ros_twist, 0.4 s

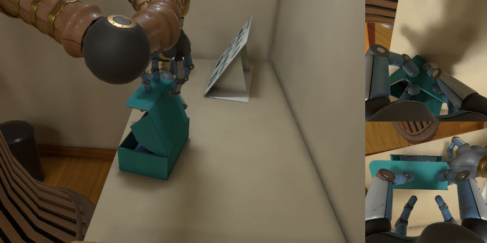R 531 -226 238, -10 7 -99, 98 18 -9, 85, tips 0 -53 179, 49 1 178, 0 51 179, -52 0 179. L 542 -115 43, -16 -29 -94, 54 77 -33, 15, tips 0 0 179, 34 0 132, -1 -35 129, -34 0 132. Base. Camera 251 -1121 689, 30 79 -53, 94 -34 3

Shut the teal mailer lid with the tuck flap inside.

right_twist: {linear: {x: 0.018, y: -0.012, z: -0.072}, angular: {x: 0.18, y: 0.28, z: 0.00}}
right_gripper: {position: 0.084}
right_thumb: {thumb_x: 0.000, thumb_y: 0.006, thumb_z: 0.000}
right_index: {index_x: 0.004, index_y: -0.002, index_z: 0.001}
right_middle: {middle_x: 0.000, middle_y: 0.000, middle_z: 0.000}
right_ring: {ring_x: 0.000, ring_y: 0.000, ring_z: 0.000}
left_twist: {linear: {x: 0.001, y: 0.000, z: -0.001}, angular: {x: 0.00, y: 0.00, z: 0.00}}
left_gripper: {position: 0.017}
left_thumb: {thumb_x: 0.000, thumb_y: 0.000, thumb_z: 0.000}
left_index: {index_x: 0.000, index_y: 0.000, index_z: 0.000}
left_middle: {middle_x: 0.000, middle_y: 0.000, middle_z: 0.000}
left_ring: {ring_x: 0.000, ring_y: 0.000, ring_z: 0.000}
cmd_vel: {linear: {x: 0.000, y: 0.000}, angular: {z: 0.000}}
